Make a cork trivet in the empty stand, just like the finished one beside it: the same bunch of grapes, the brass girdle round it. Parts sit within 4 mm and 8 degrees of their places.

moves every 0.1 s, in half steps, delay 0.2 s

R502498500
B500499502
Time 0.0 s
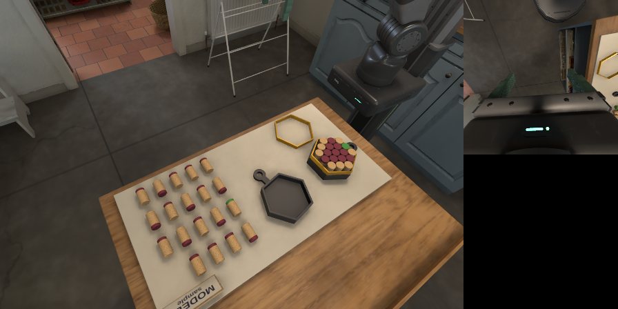C556 R545601466500600500546500411110e629505456

B500496505
B500492511
B501488517
B501485522
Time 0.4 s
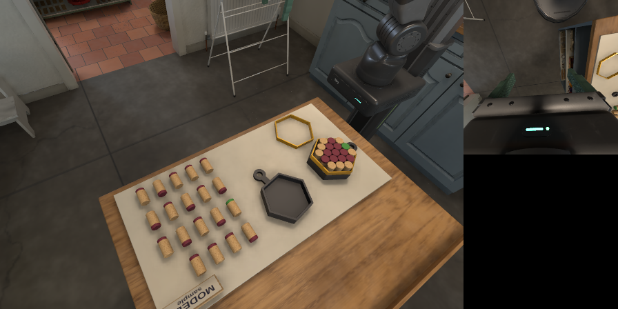C556 R544601465500600500547500412110e628505457

R500500500 B501481527
B502477533
B502474539
B502470543
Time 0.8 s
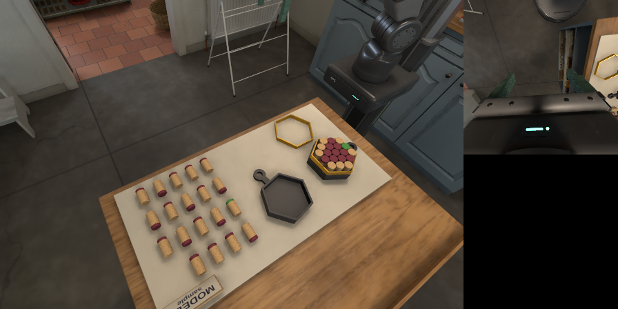C556 R539601461500600500556500417110e625505460

B503467547
B503464552
B504461557
B504458561
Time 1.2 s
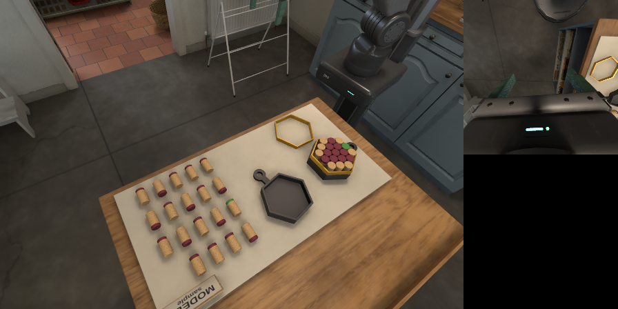C556 R534601455500600500566500425110e618505466

B504456564
B505454568
B505451571
B506449574
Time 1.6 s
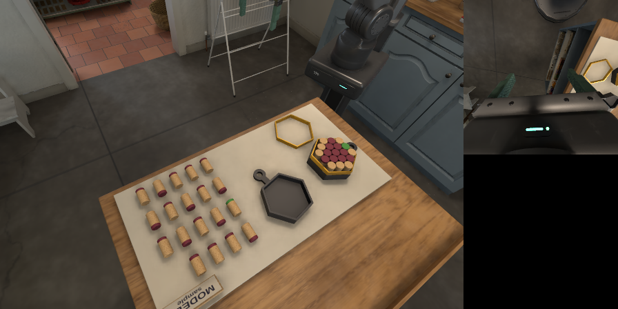C556 R527601443500600500581500441110e608505471

B506448577
B506446579
B506444581
B506443582
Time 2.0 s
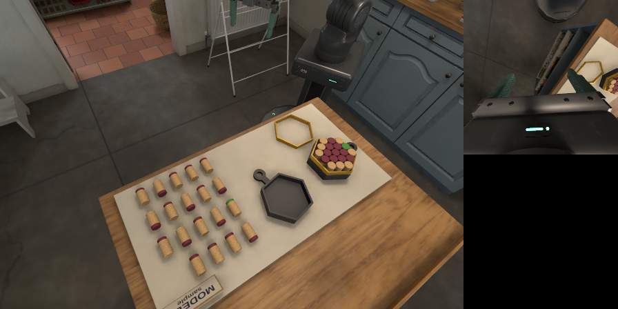C556 R522601430500600500591500459110e594505475

B507443583
B507443584
B507442585
B507442585
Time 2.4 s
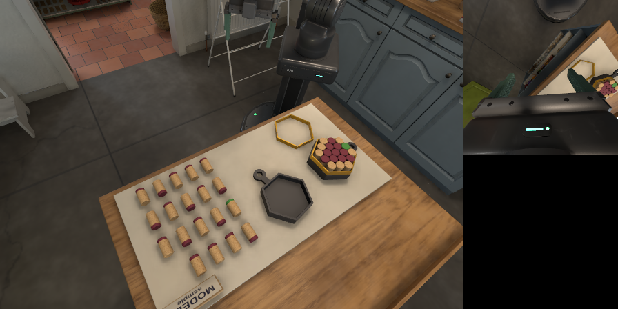C556 R521601414500600500599500484110e579505476

B507442585
B507442584
B507443583
R502500500 B506444581
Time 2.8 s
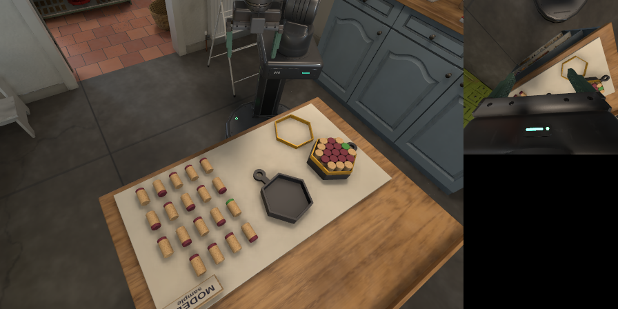C556 R523601398500600500600500510110e563505472

B506446580
B506447578
B506448575
B505450572
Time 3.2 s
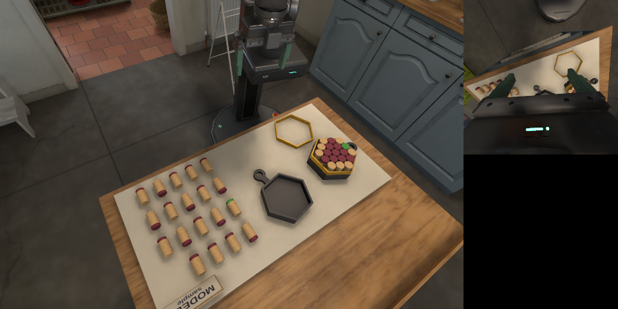C556 R530601384500600500594500534110e550505466

B505453570
B505455566
B504457562
B503460558
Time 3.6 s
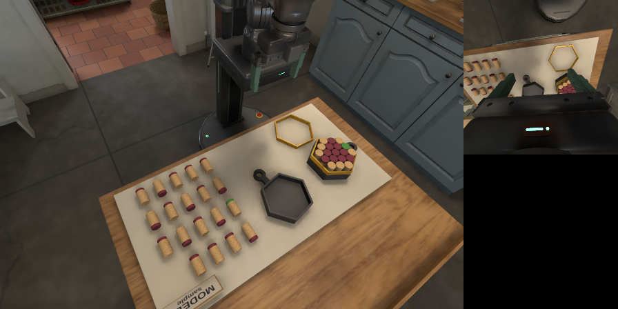C556 R538601373500600500585500553110e541505457

B503463555
B503466550
B503469545
B502472540
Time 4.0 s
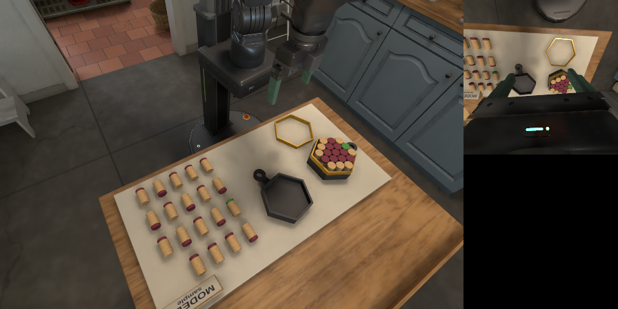C556 R546601366500600500574500567110e534505450

B502475536
B501479530
B501483525
B501487519
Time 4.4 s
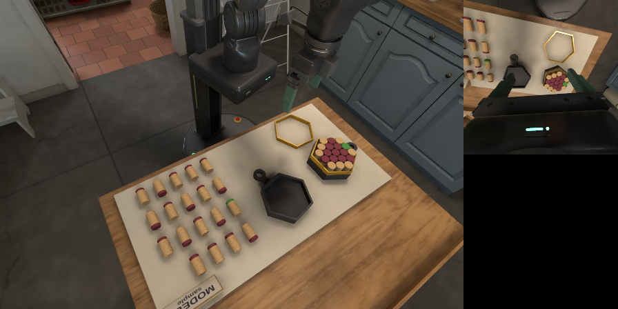C556 R551601361500600500567500575110e531505444

B501490514
B500494508
hold
hold
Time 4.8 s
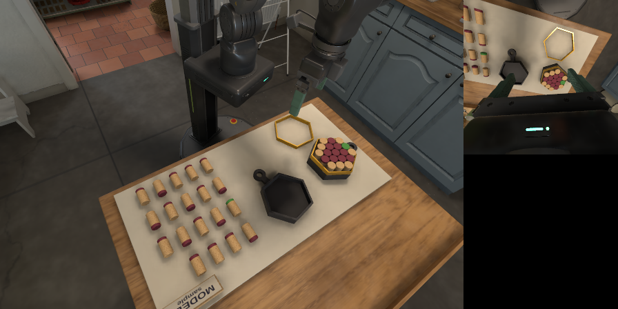C556 R554601360500600500563500578110e529505441

hold
hold
R500500502500500500460
R497508503500498500460
R493520505500494500460
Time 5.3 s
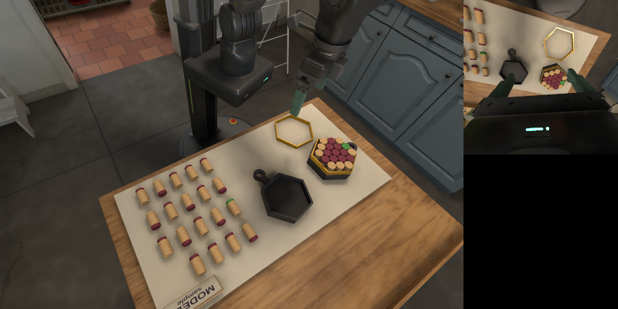C556 R554601360500600500563500578110e529505441

R488540508500492500500
R486558509500494500500
R485572511500494500500
R488580509498494500460
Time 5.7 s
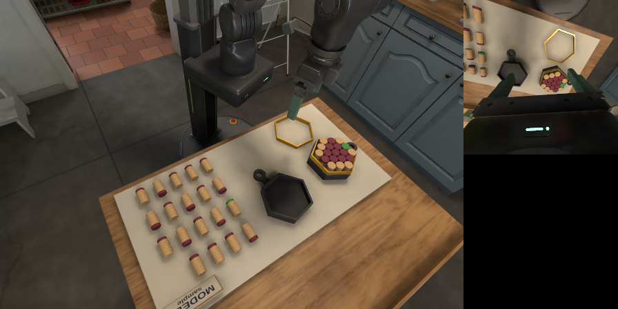C556 R552609361500600501559500580096e530506439

R488584509498494500460
R486586509500492500466
R488572509500492500500
R492552508500494500500
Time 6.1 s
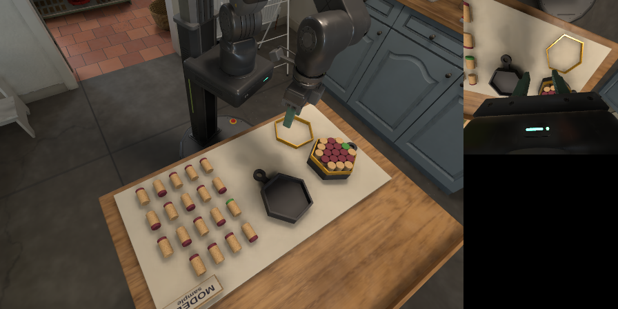C556 R549626363500600500556500583025e533509431

R495526505
R498508502
hold
hold
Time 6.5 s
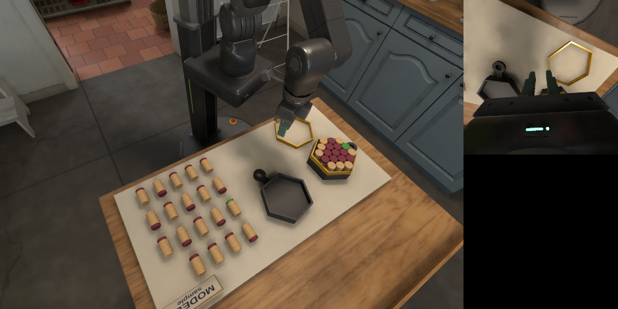C556 R548636364500600500553500585022e535510427

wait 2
R501498504
hold
R500498502
hold
R500498502
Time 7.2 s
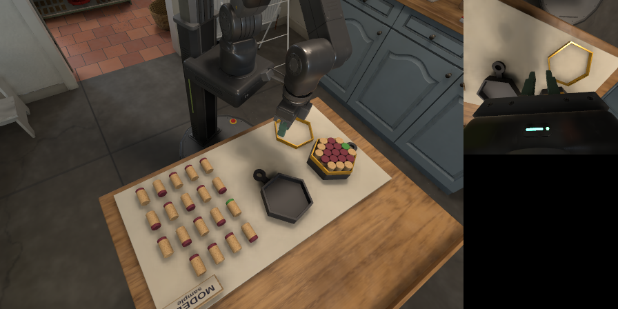C556 R548635364500600500553500585022e535510427

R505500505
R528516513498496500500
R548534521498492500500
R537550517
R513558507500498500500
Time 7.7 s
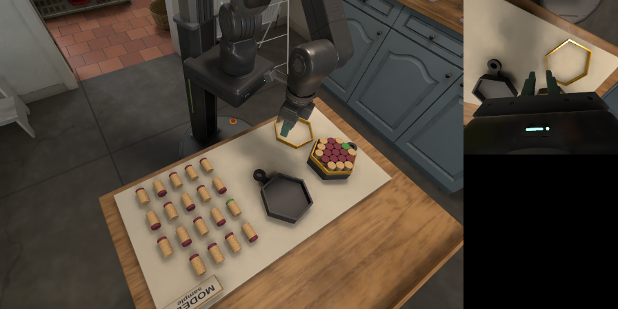C556 R553639366500600500550500586022e538511426

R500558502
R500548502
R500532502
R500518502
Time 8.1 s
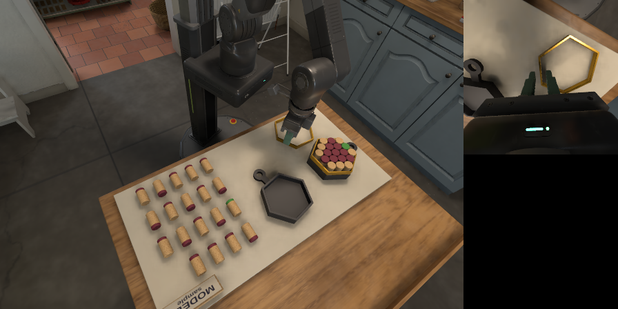C556 R555651367500600500550500587022e544516418

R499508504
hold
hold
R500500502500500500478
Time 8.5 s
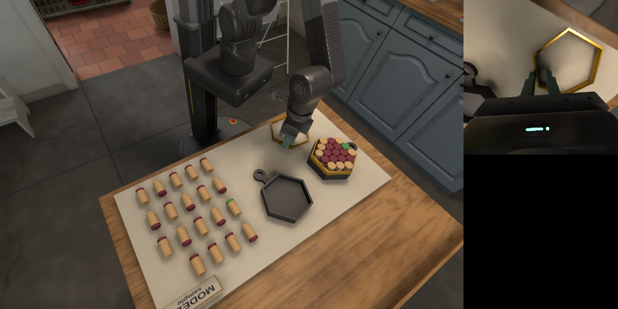C556 R555654367500600500550500587022e545518417

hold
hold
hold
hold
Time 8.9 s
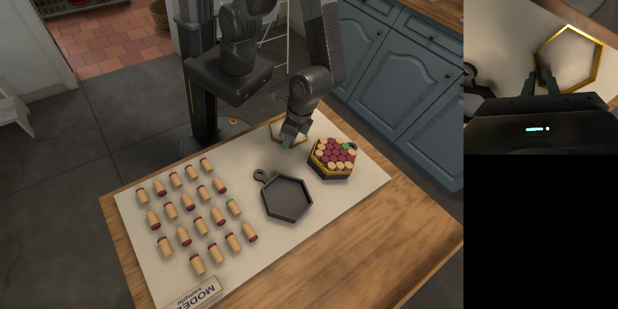C556 R555654367500600500550500587006e545518416

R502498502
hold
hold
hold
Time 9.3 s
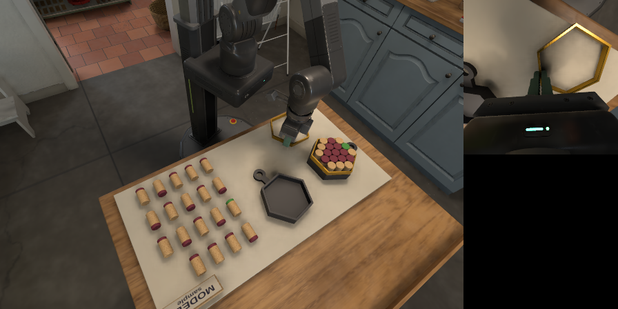C556 R555654367500600500549500587004e545518417

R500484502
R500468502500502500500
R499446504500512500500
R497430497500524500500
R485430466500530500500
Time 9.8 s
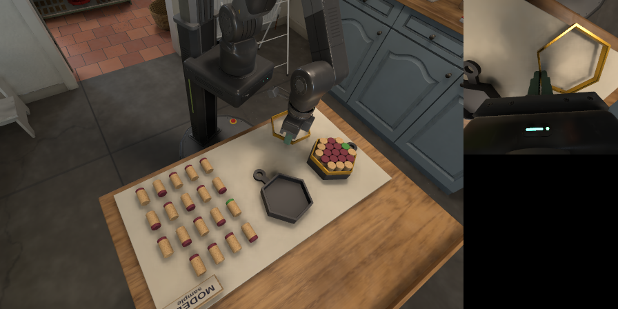C556 R555648367500600499553501585004e543515421

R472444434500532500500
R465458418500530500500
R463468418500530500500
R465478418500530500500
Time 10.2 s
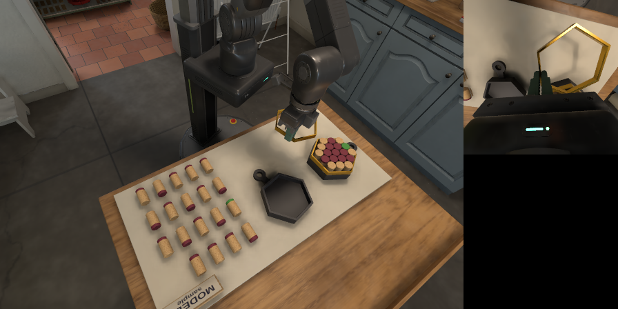C556 R549635352500600499573501568004e537513421

R465486420500530500500
R465494420500530500500
R465502420500532500500
R465510420500532500500
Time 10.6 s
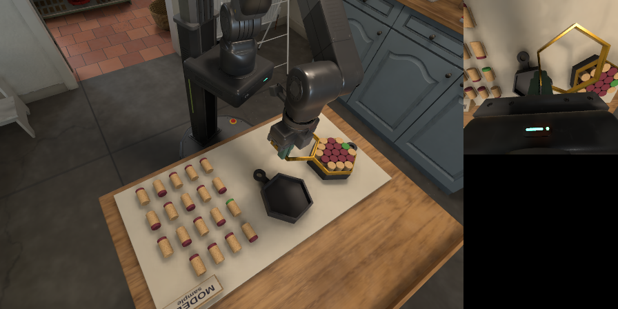C556 R542632336500600500585500552004e535518411

R466518423498530500500
R473528437498530500500
R480534454498528500500
R489522477500516500500
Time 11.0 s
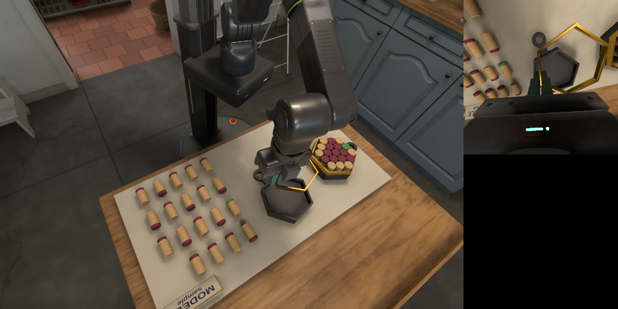C556 R535637319499600500595501530004e533528397

hold
hold
hold
hold
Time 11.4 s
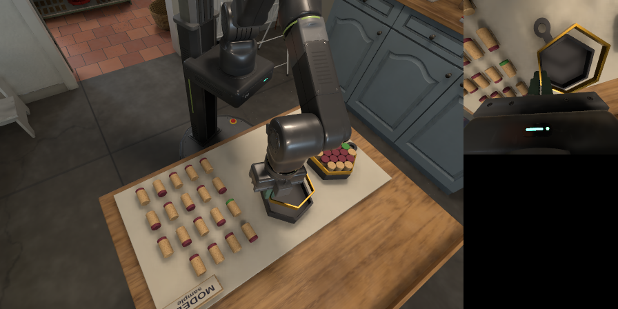C556 R534640316499600500597501523004e533531394

hold
R504510491500500502500
R506520481501500504500
R506524485
R500518498
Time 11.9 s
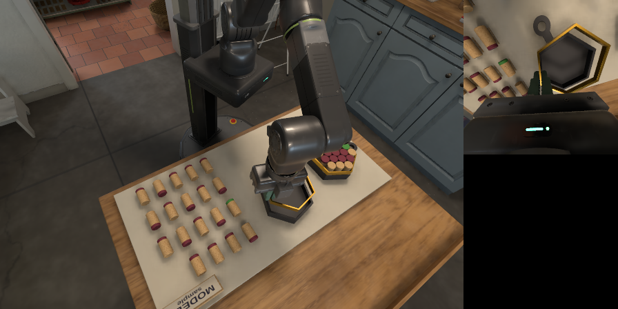C556 R535643314497600500597503523004e534533391

R499510504
R499506504500500500511
R500502502
hold
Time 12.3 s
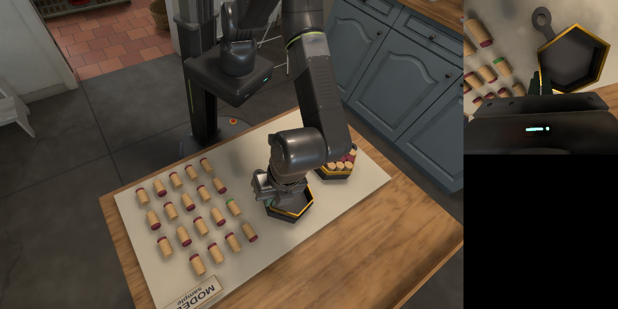C556 R535646313497600500597503523004e535535390

hold
hold
hold
R500482502487492493500
R496466499474482488522
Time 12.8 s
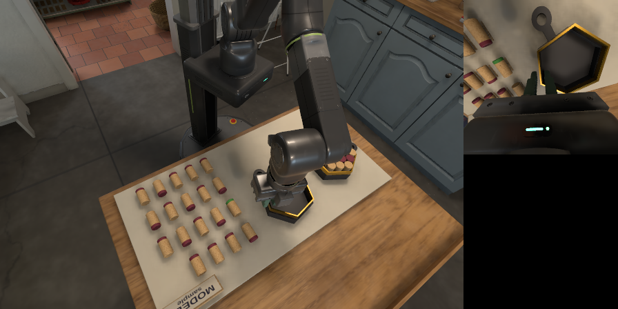C556 R535646313497600501597503523015e535535389

R474464486470480487500
R457478465470478487500
R445496455473478486500
R446506457473480486500
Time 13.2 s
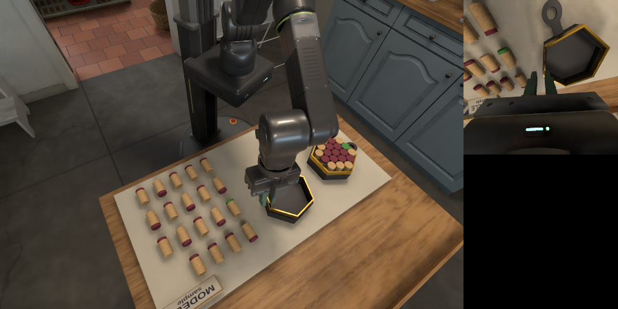C556 R530640309508598481593500537016e529529395

R457516465470480487500
R468522476472480487500
R482516488483488492500
R493504496494496499500
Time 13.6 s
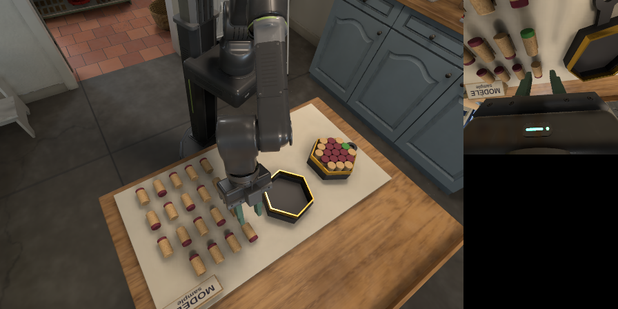C556 R520644301522590463586500551037e520530392

hold
hold
hold
hold
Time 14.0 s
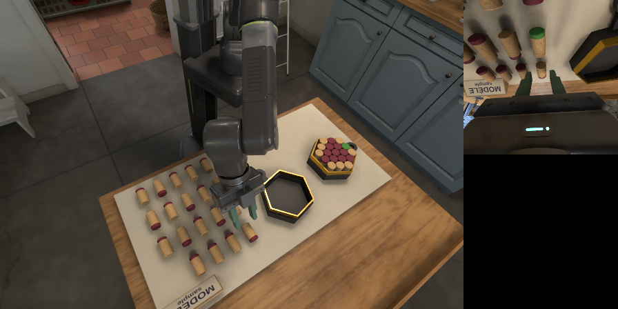C556 R519645300523589461585500553037e519531392

R503520505486500491500
R503540505475500484500
R498536502482500488500
R498522502
R500512502
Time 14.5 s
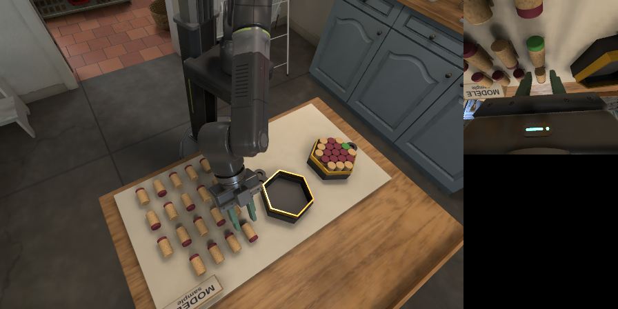C556 R520651300530582451585500553037e516533390

hold
hold
R499496504500500500464
hold
hold
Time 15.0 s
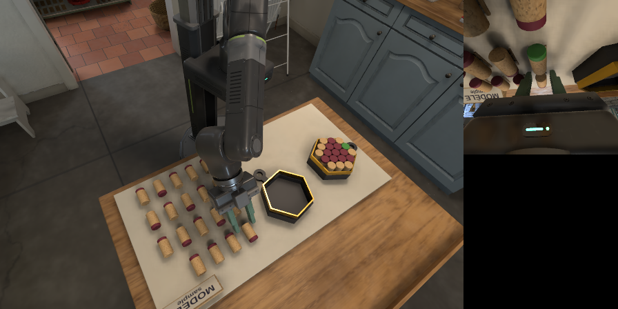C556 R520653300531582451585499553037e515534389

hold
hold
hold
hold
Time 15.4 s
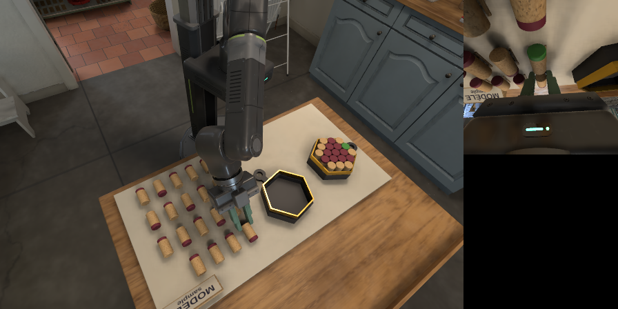C556 R520653300531582452585499553023e515534389

hold
R502474502507504487500
R507448506516510475500
R532436522521510470500
R564436541523510470500
R579438549525510471500
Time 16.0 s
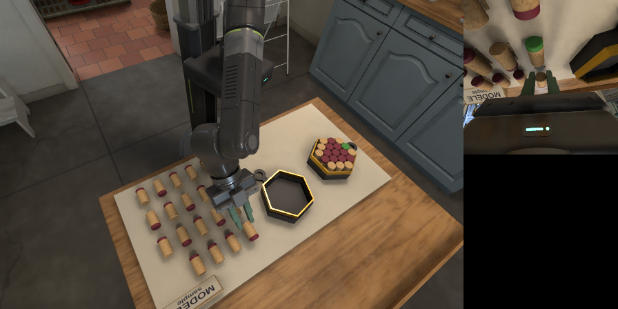C556 R521646301538581456586485548023e514530392

R581442551525510471500
R579446551525508471500
R577450548527508473500
R562462541528508476500
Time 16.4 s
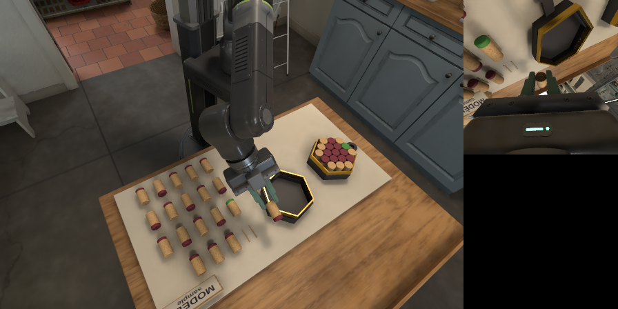C556 R540631312555578469583456534023e518523401

R546474531532514475500
R525488516545538475500
R507496506559562476500
R501498504567574478500
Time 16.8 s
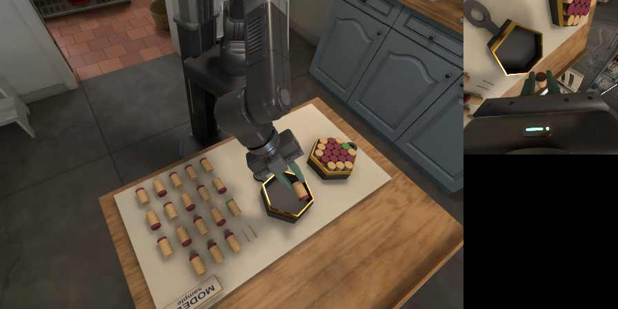C556 R550626319565573480576435506023e519522403

R499500504568576479500
R500500502568576479500
R500498502568578479500
R500498502568578479500
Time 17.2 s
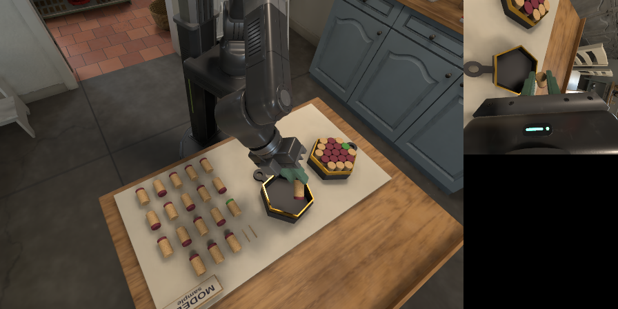C556 R550626319565573480553437443023e519522402

R502498502567576478500
R500498502567576478500
R499498504564572480500
R499498504540544489500
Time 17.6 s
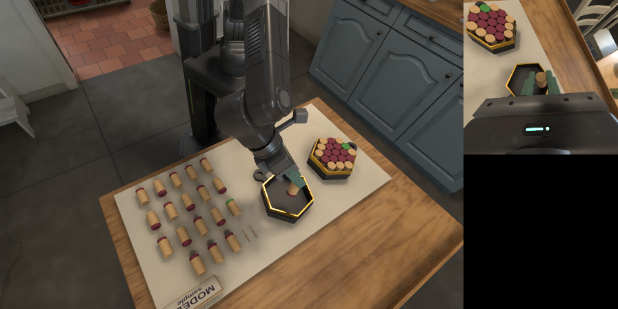C556 R550626319565573480498475403023e519522402

R500498502513516497500
hold
R502498502500500500500
hold
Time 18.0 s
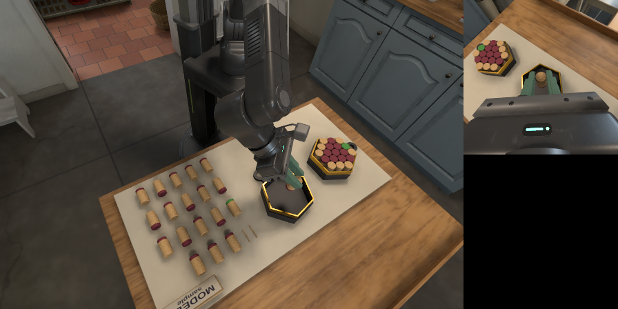C556 R550626319565573480471500404023e519522403

hold
R499498506500498500500
R498498510
hold
hold
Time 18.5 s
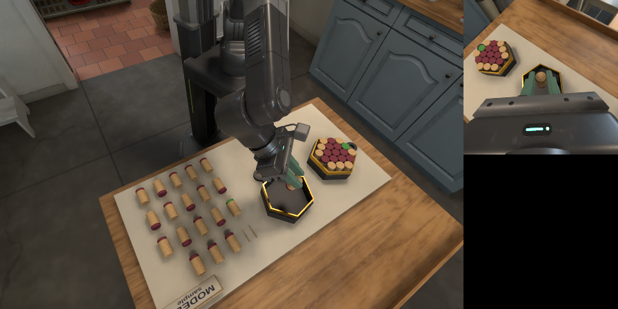C556 R550626319565573481471500404023e519522403

hold
R524506495495500485500
R547512490490500471500
R545520490490500465500
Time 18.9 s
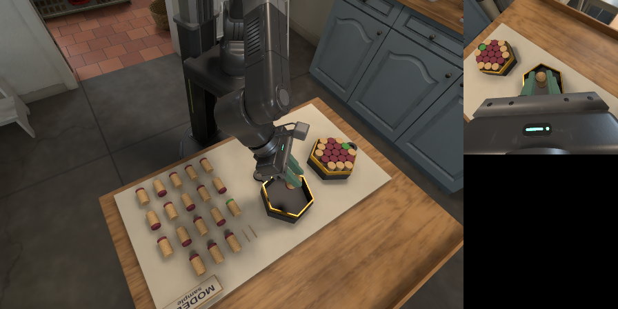C556 R552626319569570480472500404023e519523401

R532524493489500467500
R515532495493500478500
R504540499
R503540503
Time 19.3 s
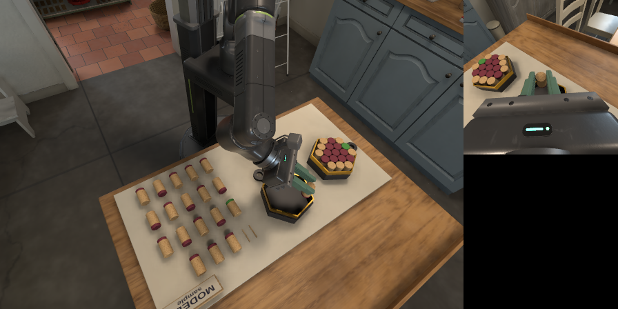C556 R559632317582552476471500404023e517530393

R503534503
R502524502
R502516502500500500510
R502506502500500500508
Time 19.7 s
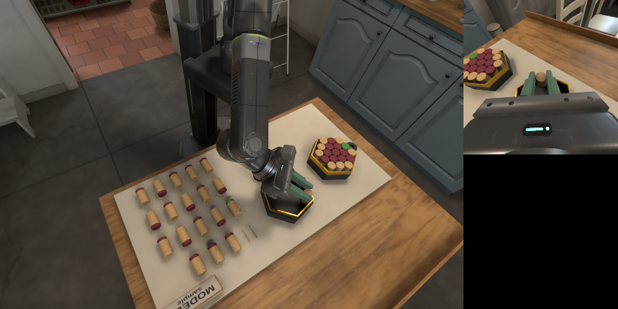C556 R560640317582551476472500404023e517534388

hold
hold
hold
hold
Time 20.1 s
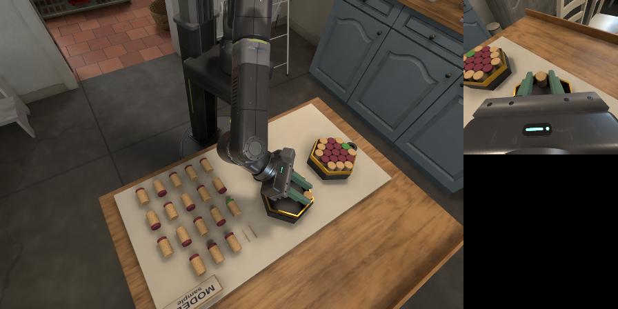C556 R560641317582551476472500404033e517535388

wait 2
R500480502509506512500
R495466503519512525506
R478472507520514529500
R457492507522514530500
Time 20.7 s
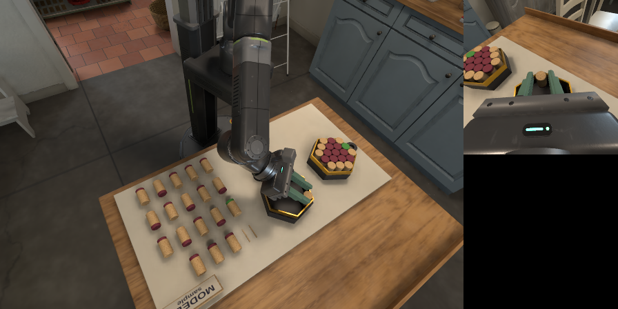C556 R560638317578558476469503405031e520530392

R449502507522514530500
R451502507522514530500
R451502509522514530500
R447504508522514530500
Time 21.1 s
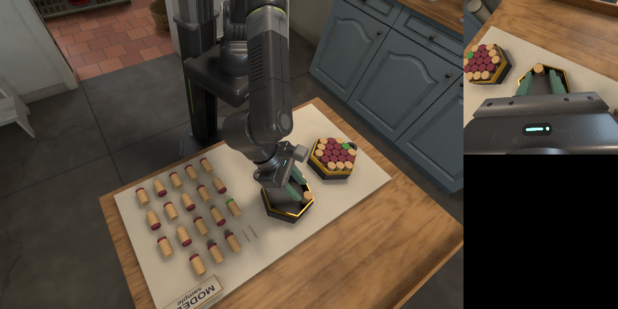C556 R550637318558579481456511411037e522526398

R447506508522514530500
R447506508522514530500
R447506508522514530500
R447506508522514530500
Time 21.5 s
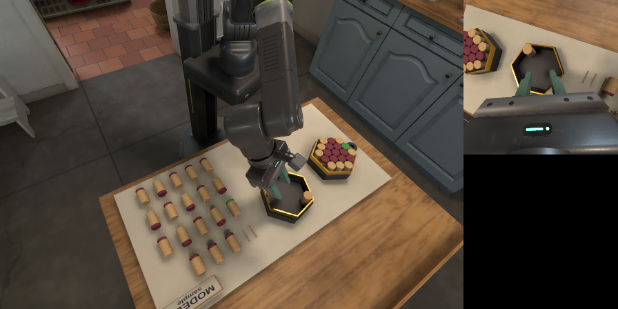C556 R540638319540591489445514417037e523526398

R446508510522514530500
R446506510522514530500
R446508510522512530500
R449508509522512530500
